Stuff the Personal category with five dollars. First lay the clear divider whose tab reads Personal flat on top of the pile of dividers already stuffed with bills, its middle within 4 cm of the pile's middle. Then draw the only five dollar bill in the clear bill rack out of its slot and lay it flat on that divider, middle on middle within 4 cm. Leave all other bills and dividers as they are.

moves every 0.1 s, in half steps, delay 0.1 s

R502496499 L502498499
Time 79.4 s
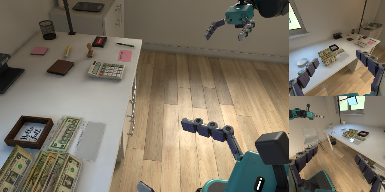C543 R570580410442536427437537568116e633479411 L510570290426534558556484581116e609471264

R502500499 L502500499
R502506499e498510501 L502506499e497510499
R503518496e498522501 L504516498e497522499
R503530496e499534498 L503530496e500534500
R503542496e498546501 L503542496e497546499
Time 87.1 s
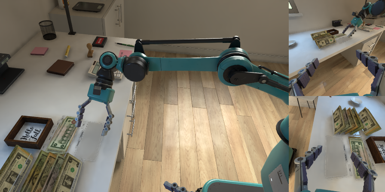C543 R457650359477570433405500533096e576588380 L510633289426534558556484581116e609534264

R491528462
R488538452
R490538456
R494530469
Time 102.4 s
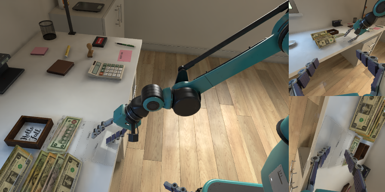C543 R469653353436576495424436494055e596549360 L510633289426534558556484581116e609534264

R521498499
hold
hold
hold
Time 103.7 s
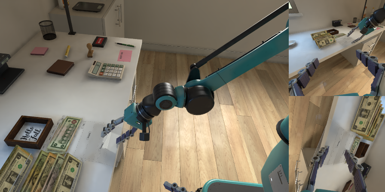C543 R479650353436576495424435499056e603543360 L510633289426534558556484581116e609534264

R555522509483524502500
R520536508
R486546509
R471548509
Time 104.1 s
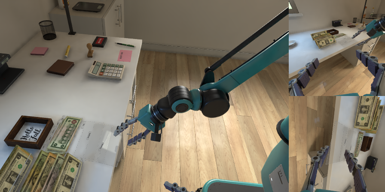C543 R489653354434575497426435516056e607540360 L510633289426534558556484581116e609534264

R469532508501502502500
R477510507502502508478
R488478503505502520500
R503454501506500531460
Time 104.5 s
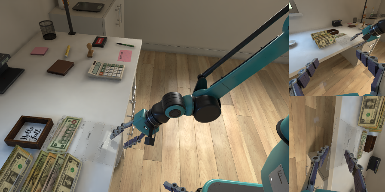C543 R484659355433574498427434517056e601545360 L510633289426534558556484581116e609534264

R500438500508500536500
R495434503507500534500
R490450503505500524500
hold
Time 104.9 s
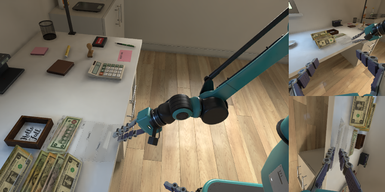C543 R483652355422563500438423514016e603543359 L510633289426534558556484581116e609534264

hold
R500492500502500504484
hold
hold
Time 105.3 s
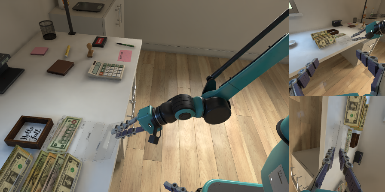C543 R482649355419558501442419513016e604542359 L510633289426534558556484581116e609534264

hold
hold
hold
R499494503
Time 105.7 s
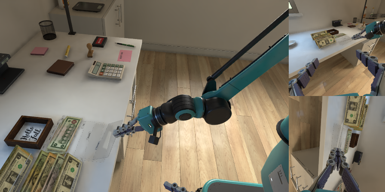C543 R482648355418558501443419513000e604542359 L510633289426534558556484581116e609534264

R488476503
R478458504
R477458502
hold
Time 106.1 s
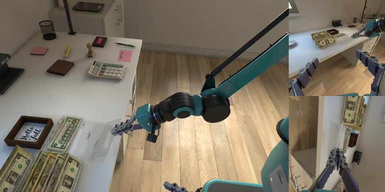C543 R480645356419558501443419513000e605542359 L510633289426534558556484581116e609534264

hold
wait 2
R503496501
R495496503
R459496511500496500500
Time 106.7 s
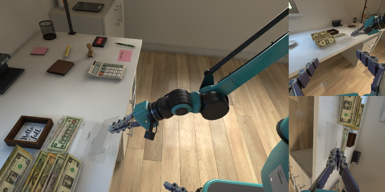C543 R479643356418558501443419513000e606541360 L510633289426534558556484581116e609534264

R417496522498494501500
R385496528499490503500
R372496533499490503500
R373494532500490504500
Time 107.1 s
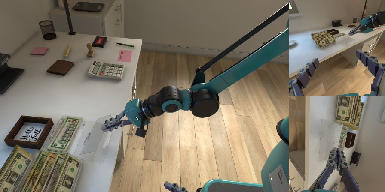C543 R469643358419558499442419512000e601545361 L510633289426534558556484581116e609534264

R377494530500490504500
R385494528
R393498527501492502500
R416514520
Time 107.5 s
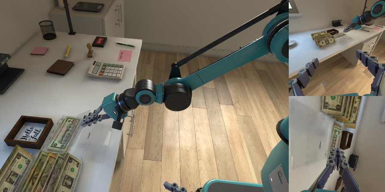C543 R450643362418557495443419509000e591555364 L510633289426534558556484581116e609534264

R443530514
R470530508
R488518503499500503500
R498506501
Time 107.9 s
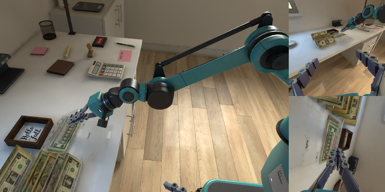C543 R439647365418557493443418507000e585564366 L510633289426534558556484581116e609534264

hold
hold
hold
R501496502501500497510
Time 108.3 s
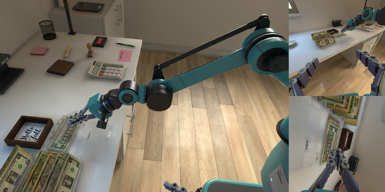C543 R438648365418556493443418508000e584565366 L510633289426534558556484581116e609534264

R503498501500500496516
R509506500499500485500
R519514498497500475500
R536514496496500469500
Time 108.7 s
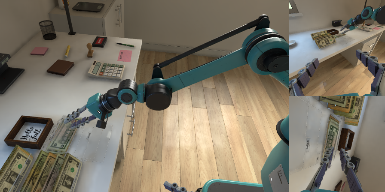C543 R439648365420560493440420508022e584565366 L510633289426534558556484581116e609534264

R550508494493500468500
R546494494491494471500
R534480493484488476500
R519472493479484479500
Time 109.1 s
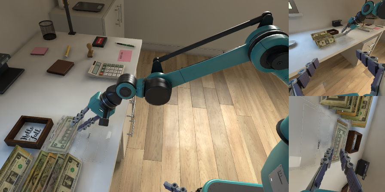C543 R445650364431571490428431509022e585563366 L510633289426534558556484581116e609534264

R509468491473484482500
R504472489470492483500
R501482484467500482500
R498490481465510482500
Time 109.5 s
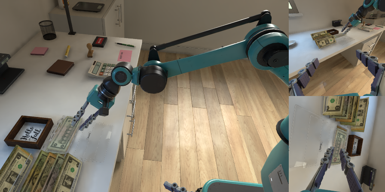C543 R446646362439576476421441513022e585563369 L510633289426534558556484581116e609534264

R497494479464514480500
R494496478461518479500
R494496478461518479500
R494496478459520480500
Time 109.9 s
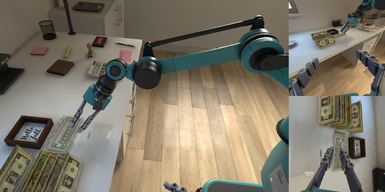C543 R445646359445576465416454529022e583568371 L510633289426534558556484581116e609534264

R494496478458520478500
R493496477458522478500
R491496477460522477500
R493496477460522477500
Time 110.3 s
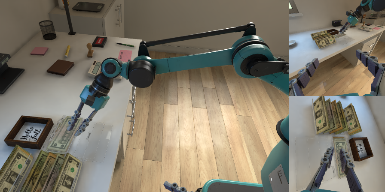C543 R444646355450573454416474549022e579575373 L510633289426534558556484581116e609534264

R493496477458522478500
R493494477458522478500
R492494475458522478500
R492494475460522477500
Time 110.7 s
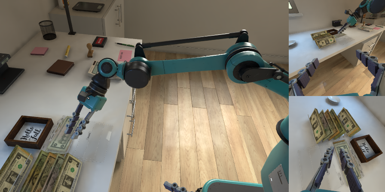C543 R442645352453568444421496562022e577581374 L510633289426534558556484581116e609534264

R492496475460520477500
R491496477461520479500
R491496477461520479500
R493496477462520481500
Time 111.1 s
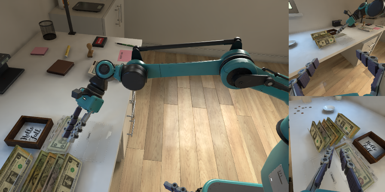C543 R441645348454562437428516568022e575586374 L510633289426534558556484581116e609534264

R493494477464520480500
R493494477465520482500
R494494478467518482500
R494496478467516482500
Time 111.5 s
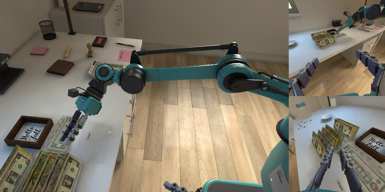C543 R440645345453555430439537570022e574591375 L510633289426534558556484581116e609534264

R495496480471514485500
R496498482479510488500
R497502484488504494500
R499504485
